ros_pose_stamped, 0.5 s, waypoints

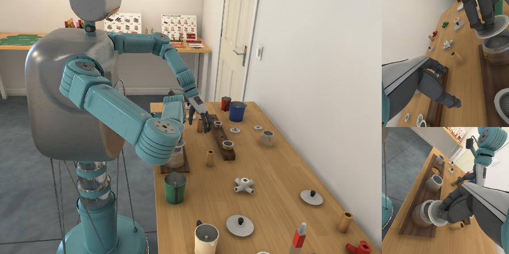R 356 -68 935, 0 -1 -100, 34 94 -1, 3, tips 15 35 124, 21 55 125, 4 51 125. L 471 71 916, 3 0 -100, -60 80 -2, 84, tips 15 3 125, 21 -96 125, 4 -96 126. Base. Camera 242 -1055 1532, 15 87 -48, 99 -14 5
right_pose: {position: {x: 0.3556, y: -0.0681, z: 0.9350}, orientation: {x: 0.173, y: 0.985, z: -0.004, w: 0.000}}
right_gripper: {position: 0.0027}
right_thumb: {thumb_x: 0.0153, thumb_y: 0.0354, thumb_z: 0.1240}
right_index: {index_x: 0.0210, index_y: 0.0550, index_z: 0.1252}
right_middle: {middle_x: 0.0035, middle_y: 0.0512, middle_z: 0.1253}
left_pose: {position: {x: 0.4709, y: 0.0709, z: 0.9162}, orientation: {x: -0.314, y: 0.949, z: -0.004, w: 0.013}}
left_gripper: {position: 0.0837}
left_thumb: {thumb_x: 0.0154, thumb_y: 0.0026, thumb_z: 0.1245}
left_index: {index_x: 0.0211, index_y: -0.0962, index_z: 0.1254}
left_middle: {middle_x: 0.0040, middle_y: -0.0961, middle_z: 0.1256}
base: {forward: 0.0000, left: 0.0000, turn_left: 0.000}

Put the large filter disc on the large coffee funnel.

right_pose: {position: {x: 0.3492, y: -0.0532, z: 0.9398}, orientation: {x: 0.150, y: 0.989, z: -0.004, w: 0.000}}
right_gripper: {position: 0.0000}
right_thumb: {thumb_x: 0.0153, thumb_y: 0.0444, thumb_z: 0.1210}
right_index: {index_x: 0.0203, index_y: 0.0476, index_z: 0.1224}
right_middle: {middle_x: 0.0042, middle_y: 0.0478, middle_z: 0.1236}
left_pose: {position: {x: 0.5520, y: 0.1559, z: 0.9008}, orientation: {x: -0.421, y: 0.907, z: 0.000, w: 0.006}}
left_gripper: {position: 0.0839}
left_thumb: {thumb_x: 0.0152, thumb_y: 0.0030, thumb_z: 0.1245}
left_index: {index_x: 0.0211, index_y: -0.0968, index_z: 0.1254}
left_middle: {middle_x: 0.0040, middle_y: -0.0960, middle_z: 0.1257}
base: {forward: 0.0002, left: 0.0001, turn_left: 0.000}
